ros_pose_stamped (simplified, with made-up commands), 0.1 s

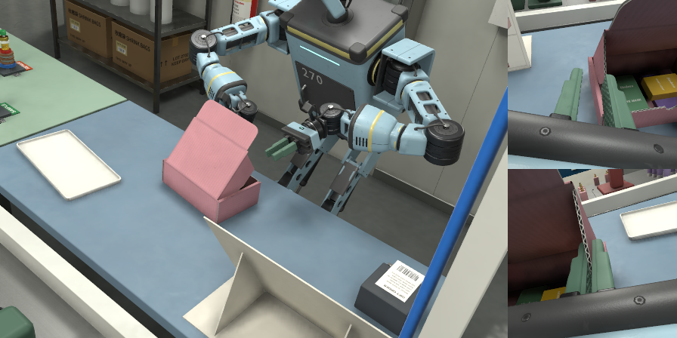R 643 -34 126, 100 3 -8, 2 -100 -2, 2. L 563 211 175, 94 -12 -31, -19 -95 -23, 23. Base. Camera 1489 985 933, -61 -56 -56, -72 68 12
right_pose: {position: {x: 0.6427, y: -0.0338, z: 0.1256}, orientation: {x: -0.734, y: -0.004, z: -0.679, w: 0.014}}
right_gripper: {position: 0.0023}
left_pose: {position: {x: 0.5630, y: 0.2106, z: 0.1754}, orientation: {x: -0.795, y: 0.149, z: -0.587, w: 0.037}}
left_gripper: {position: 0.0233}
base: {forward: 0.0000, left: 0.0000, turn_left: 0.000}

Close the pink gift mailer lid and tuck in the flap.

right_pose: {position: {x: 0.6427, y: -0.0338, z: 0.1226}, orientation: {x: -0.741, y: -0.004, z: -0.671, w: 0.016}}
right_gripper: {position: 0.0003}
left_pose: {position: {x: 0.5617, y: 0.2169, z: 0.1945}, orientation: {x: -0.809, y: 0.214, z: -0.545, w: 0.045}}
left_gripper: {position: 0.0283}
